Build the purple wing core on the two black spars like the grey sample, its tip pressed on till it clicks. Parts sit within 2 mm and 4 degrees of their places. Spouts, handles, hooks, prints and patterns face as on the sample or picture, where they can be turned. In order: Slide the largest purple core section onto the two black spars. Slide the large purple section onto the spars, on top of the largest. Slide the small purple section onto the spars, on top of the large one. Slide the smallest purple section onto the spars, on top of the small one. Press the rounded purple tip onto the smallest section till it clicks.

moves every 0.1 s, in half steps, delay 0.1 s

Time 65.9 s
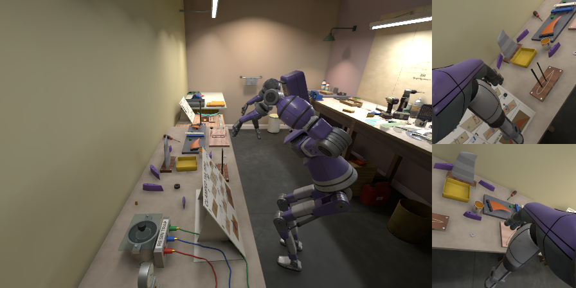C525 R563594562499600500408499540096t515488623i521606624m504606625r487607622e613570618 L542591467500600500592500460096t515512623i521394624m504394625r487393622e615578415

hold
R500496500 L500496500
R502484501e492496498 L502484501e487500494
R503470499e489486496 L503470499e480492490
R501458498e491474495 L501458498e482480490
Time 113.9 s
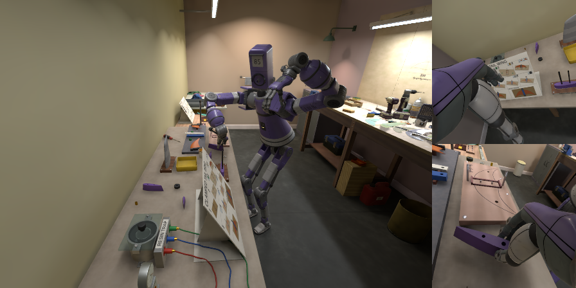C525 R511664587475596514548500588015t515531624i524561626m507562625r490543556e494581614 L574557482500600500587500548096t515512623i521394624m504394625r487393622e657550500

R500516500
R500510500
hold
hold
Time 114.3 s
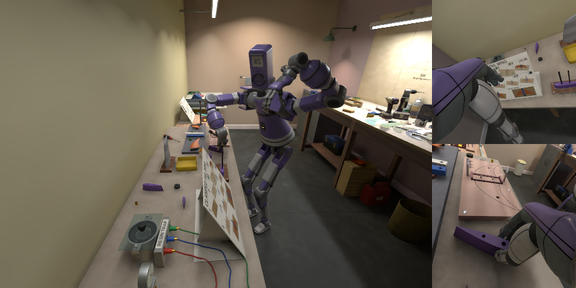C525 R511668587475596514548500588015t515531624i524561626m507562625r490543556e494584613 L574557482500600500587500548096t515512623i521394624m504394625r487393622e657550500

Rt503517494i498490496m500492497
Rt501506498i499497499m500497499
Rt500499500i500501500m500501500
Rt500499500i500501500
Rt500499500i500502500m500502500
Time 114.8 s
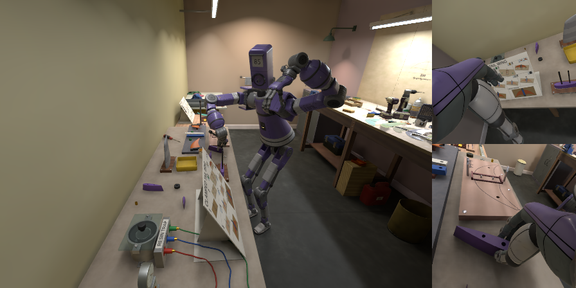C525 R511668587475596514548500588018t515529624i524562626m507563626r490543556e494584613 L574557482500600500587500548096t515512623i521394624m504394625r487393622e657550500

Rt500498500i500502500m500503500
Rt500495500i500507500m500506500r500499502
Rt500493500i500508500m500507500r500499505
Rt500495500i500506500r500499505
Rt500498500r500499506
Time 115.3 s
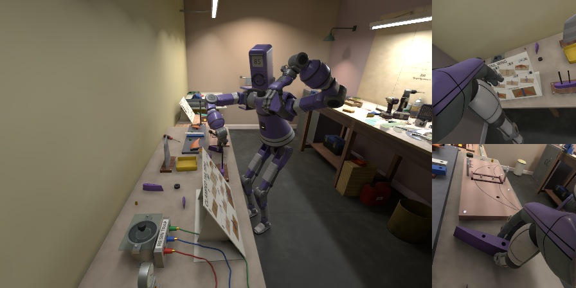C525 R511668587475596514548500588029t515525624i524569626m507569626r490542558e494584613 L574557482500600500587500548096t515512623i521394624m504394625r487393622e657550500

Rr500499505
Rr500499504
R500496500
R498468499
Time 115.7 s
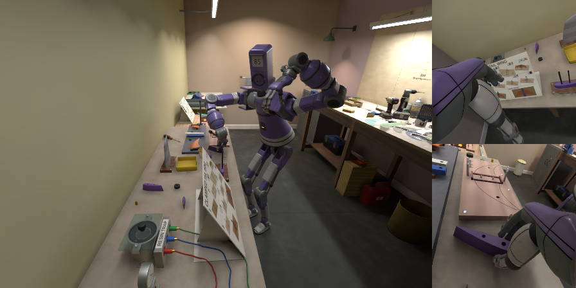C525 R511668587475596514548500588034t515522624i524571626m507571626r490541565e494584613 L574557482500600500587500548096t515512623i521394624m504394625r487393622e657550500

R494438498500498500500r500500501
R489432496502488501500
R485442495502478501500m499500500
R480460496501468503500
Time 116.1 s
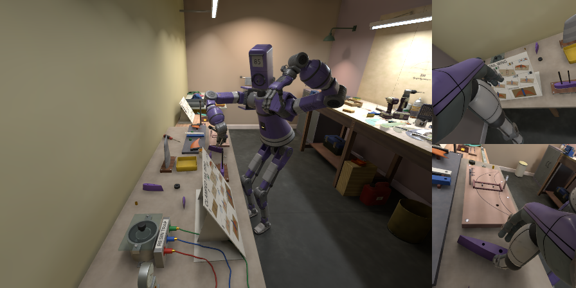C525 R509658587474596513545500589034t515523624i524571626m507571626r490540566e493577615 L574557482500600500587500548096t515512623i521394624m504394625r487393622e657550500

R478476495499462502500e506468494
R475486494499460502500e507474492
R473492494501460503500e503484497
R473496494502462501500e503488499
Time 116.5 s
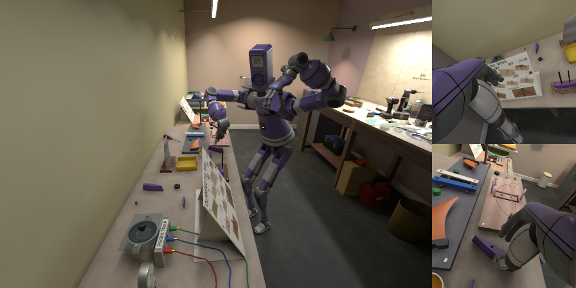C525 R505651585470595506520500598034t515523624i524571626m506571626r490540566e494570615 L574557482500600500587500548096t515512623i521394624m504394625r487393622e657550500

R473496494499460502500e501486504
R471496493499460502500
R472500495499462502500
R469496492499460502500
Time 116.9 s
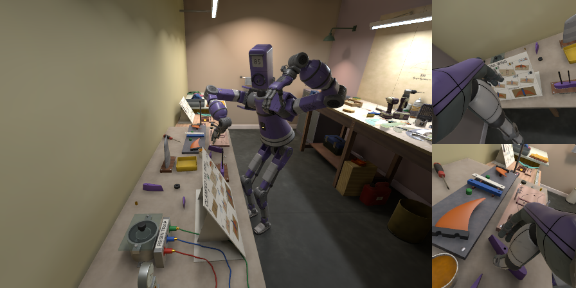C525 R500651584469595499494500600034t515523624i524571626m506571626r490540566e494568615 L574557482500600500587500548096t515512623i521394624m504394625r487393622e657551500

R471498493499460502500
R471498493499460502500
R470496495499462502500
R470496495498462499500
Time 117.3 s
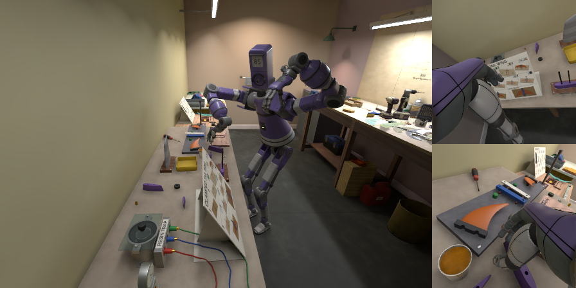C525 R493650582470595489465499594034t515523624i524571626m506571626r490540566e494565619 L574557482500600500587500548096t515512623i521394624m504394625r487393622e657551500

R470498495500460500500
R471498493499462502500
R471498493497462501500
R471496493497460501500e487510555
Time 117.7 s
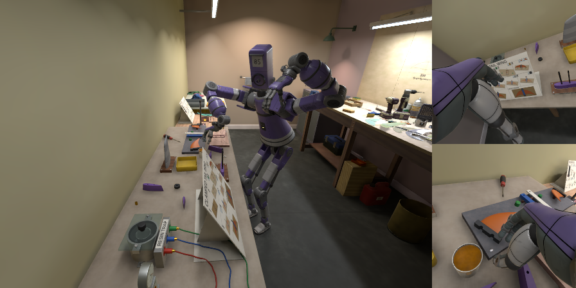C525 R486650580474595480437499578034t515523624i524571626m506571626r490540566e493562624 L574557482500600500587500548096t515512623i521394624m504394625r487393622e657551500

R468496494497460501500e483524566
R470498497497462501500e488524563
R470498497497462501500e492522567 Le500500500
R473498500497460501500e497512564
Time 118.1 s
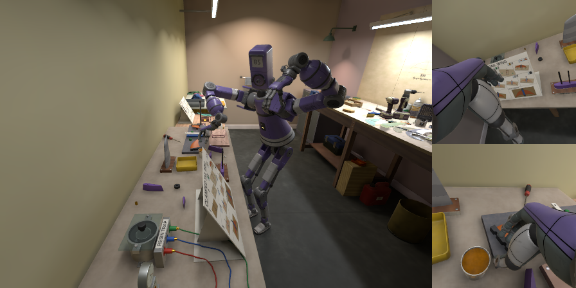C525 R480649578481594472417500556034t515523624i524571626m506571626r490540566e491565637 L574557482500600500587500548096t515512623i521394624m504394625r487393622e657551500

R479498502498460499500e500514567 Le501500498
R493500508500462500500e503524572
R505500512497460501500e507526578
R514506515497460501500e510528574
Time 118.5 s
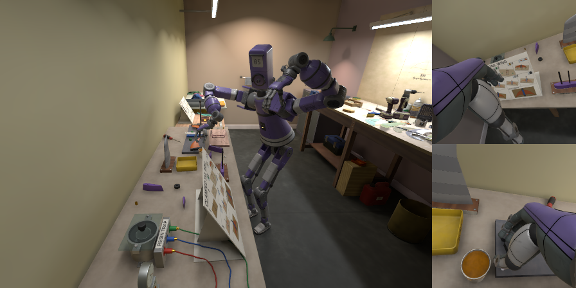C525 R476648579490594467404500530034t515523624i524571626m506571626r490540566e490569651 L574557482500600500588500548096t515512623i521394624m504394625r487393622e657551500

R522506515498460499500e514532576
R523502514498462499500e518528571
R523500514498462499500e522526570
R525504514498460499500e524522562
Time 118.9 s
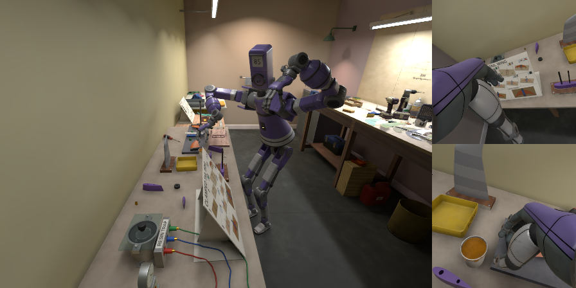C525 R480649581500593464400500500034t515523624i524571626m506571626r490540566e493575666 L574557482500600500587500548096t515512623i521394624m504394625r487393622e657551500

R525504514496460499500e528518559
R525504514498460499500e528518557
R526504512498460499500e528520551
R526506512498460499500e527516546
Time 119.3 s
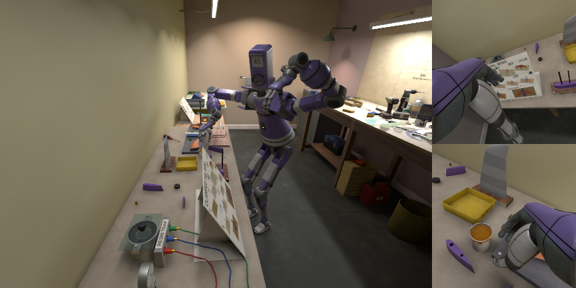C525 R486650584510593465404500471034t515523624i524571626m506571626r490540566e498579679 L574557482500600500587500548096t515512623i521394624m504394625r487393622e657551500

R524506512498460499500e524508537
R524508512499462497500e521508532
R524510512499460497500
R524510512499460497500
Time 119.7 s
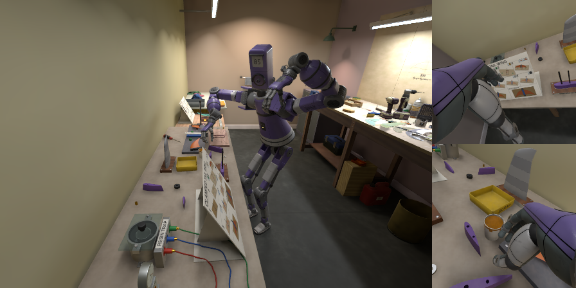C525 R492651587521593469417500445034t515523624i524571626m506571626r490540566e504582687 L574557482500600500587500548096t515512623i521394624m504394625r487393622e657551500

R524510510498460499500
R524510510498462499500e506502506
R524510510500462500500e505506506
R524510510500466500500e503504505
